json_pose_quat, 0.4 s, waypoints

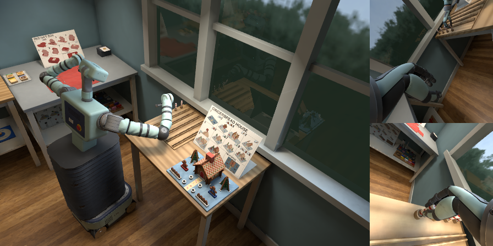R 576 -174 62, 0 0 -100, 61 79 0, 5, tips 14 31 105, 18 50 106, 4 48 106. L 336 330 220, 0 0 -100, -88 48 0, 22, tips 12 -22 105, 18 -57 105, 4 -57 105. Base. Camera -578 -1328 1297, 60 49 -64, 66 -75 5
{"right": {"position": [0.576, -0.174, 0.062], "rotation": [0.001, 0.324, 0.946, 0.000], "gripper": 0.005, "thumb": [0.014, 0.031, 0.105], "index": [0.018, 0.050, 0.106], "middle": [0.004, 0.048, 0.106]}, "left": {"position": [0.336, 0.330, 0.220], "rotation": [0.001, 0.511, -0.860, -0.002], "gripper": 0.022, "thumb": [0.012, -0.022, 0.105], "index": [0.018, -0.057, 0.105], "middle": [0.004, -0.057, 0.105]}, "base": [0.000, 0.000, 0.000]}

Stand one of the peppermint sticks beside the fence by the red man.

{"right": {"position": [0.576, -0.175, 0.083], "gripper": 0.000, "thumb": [0.010, 0.034, 0.103], "index": [0.017, 0.045, 0.105], "middle": [0.003, 0.047, 0.104]}, "left": {"position": [0.337, 0.330, 0.220], "thumb": [0.013, -0.022, 0.104]}}
